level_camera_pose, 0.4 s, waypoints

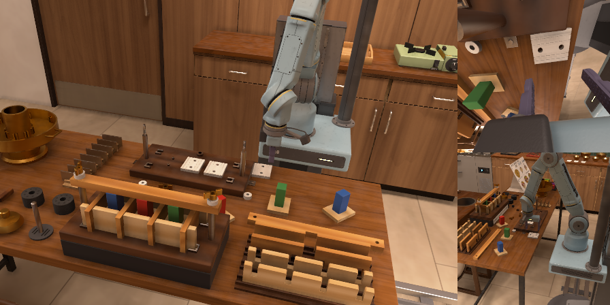R 162 622 1022, 0 100 0, 13 0 99, 70. Base. Camera 704, 3 51 86, 100 -5 0
R540656505500600500513500599070 B500500500

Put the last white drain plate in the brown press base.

R543660505500600500522500598070
